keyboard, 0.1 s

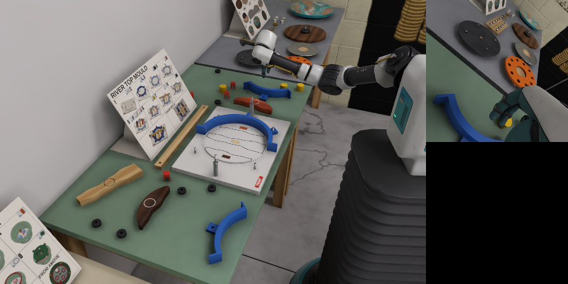R 232 836 1587, 0 100 -1, 34 1 94, 34, tips 15 22 124, 24 71 126, 6 72 125, -10 40 66, -21 39 60. Base. Camera 970, 0 61 79, 100 1 0

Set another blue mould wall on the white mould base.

> d2 f19 w2 x1
